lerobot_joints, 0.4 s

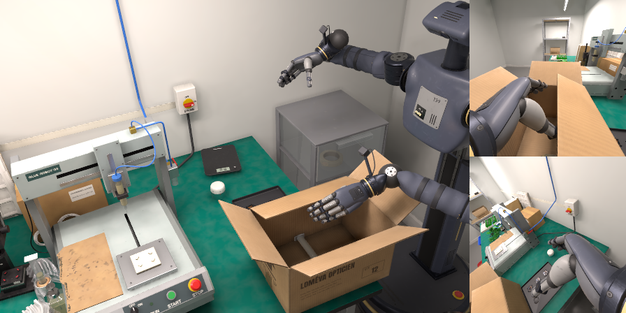R joints 79 72 -43 134 -119 92 -51, 495 -276 1247, 62 50 -61, 56 -82 -11, 96, tips 15 -12 123, 21 106 124, 4 106 125, -13 107 122, -28 104 102. L joints 58 49 -68 115 11 -57 110, 623 135 1034, 49 -50 -71, -86 -39 -32, 96, tips 14 13 123, 21 -106 124, 4 -106 125, -13 -107 122, -28 -104 102. Torso joints 720. Camera 1189 975 1939, -27 -77 -58, -92 38 -7
{"right_j1.pos": 78.9, "right_j2.pos": 72.1, "right_j3.pos": -43.1, "right_j4.pos": 134.3, "right_j5.pos": -118.5, "right_j6.pos": 92.5, "right_j7.pos": -51.5, "right_grip.pos": 100, "right_thumb_x.pos": 14.9, "right_thumb_y.pos": -12.0, "right_thumb_z.pos": 123.1, "right_index_x.pos": 21.1, "right_index_y.pos": 105.6, "right_index_z.pos": 124.2, "right_middle_x.pos": 3.9, "right_middle_y.pos": 106.3, "right_middle_z.pos": 125.3, "right_ring_x.pos": -12.6, "right_ring_y.pos": 106.7, "right_ring_z.pos": 121.6, "right_little_x.pos": -28.2, "right_little_y.pos": 104.3, "right_little_z.pos": 102.2, "left_j1.pos": 58.3, "left_j2.pos": 49.5, "left_j3.pos": -68.2, "left_j4.pos": 115.1, "left_j5.pos": 11.4, "left_j6.pos": -56.7, "left_j7.pos": 109.6, "left_grip.pos": 100, "left_thumb_x.pos": 14.2, "left_thumb_y.pos": 12.6, "left_thumb_z.pos": 122.7, "left_index_x.pos": 21.1, "left_index_y.pos": -105.7, "left_index_z.pos": 124.2, "left_middle_x.pos": 4.0, "left_middle_y.pos": -106.2, "left_middle_z.pos": 125.3, "left_ring_x.pos": -12.6, "left_ring_y.pos": -106.9, "left_ring_z.pos": 121.6, "left_little_x.pos": -28.2, "left_little_y.pos": -104.4, "left_little_z.pos": 102.2, "t1.pos": 720.4}

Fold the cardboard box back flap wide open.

{"right_j1.pos": 78.9, "right_j2.pos": 72.1, "right_j3.pos": -43.1, "right_j4.pos": 134.2, "right_j5.pos": -118.4, "right_j6.pos": 92.4, "right_j7.pos": -51.6, "right_grip.pos": 100, "right_thumb_x.pos": 14.9, "right_thumb_y.pos": -12.0, "right_thumb_z.pos": 123.1, "right_index_x.pos": 21.1, "right_index_y.pos": 105.6, "right_index_z.pos": 124.3, "right_middle_x.pos": 3.9, "right_middle_y.pos": 106.3, "right_middle_z.pos": 125.3, "right_ring_x.pos": -12.6, "right_ring_y.pos": 106.7, "right_ring_z.pos": 121.6, "right_little_x.pos": -28.2, "right_little_y.pos": 104.3, "right_little_z.pos": 102.2, "left_j1.pos": 67.0, "left_j2.pos": 39.5, "left_j3.pos": -67.7, "left_j4.pos": 115.5, "left_j5.pos": 16.9, "left_j6.pos": -69.9, "left_j7.pos": 106.9, "left_grip.pos": 100, "left_thumb_x.pos": 15.3, "left_thumb_y.pos": 11.7, "left_thumb_z.pos": 122.7, "left_index_x.pos": 21.1, "left_index_y.pos": -105.6, "left_index_z.pos": 124.2, "left_middle_x.pos": 4.0, "left_middle_y.pos": -106.2, "left_middle_z.pos": 125.3, "left_ring_x.pos": -12.6, "left_ring_y.pos": -106.9, "left_ring_z.pos": 121.5, "left_little_x.pos": -28.2, "left_little_y.pos": -104.3, "left_little_z.pos": 102.2, "t1.pos": 719.9}
